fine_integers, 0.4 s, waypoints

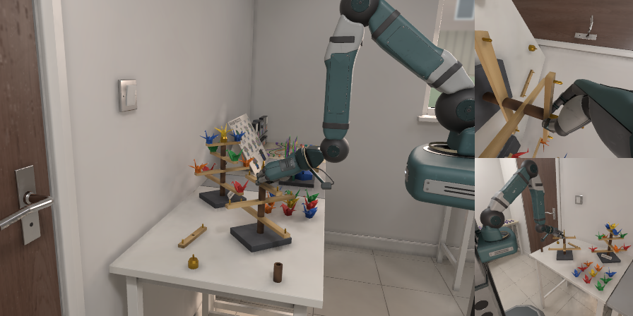R 537 56 186, 69 -43 -58, 56 83 5, 7, tips 15 31 124, 16 61 126, 7 45 64. Base. Camera 108 1005 506, 47 -85 -23, -87 -49 3
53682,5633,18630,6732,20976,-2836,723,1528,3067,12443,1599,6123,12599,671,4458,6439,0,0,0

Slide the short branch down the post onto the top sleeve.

53650,5640,18597,6733,20982,-2842,929,1512,2854,12449,1561,6367,12621,670,4459,6427,-15,0,3
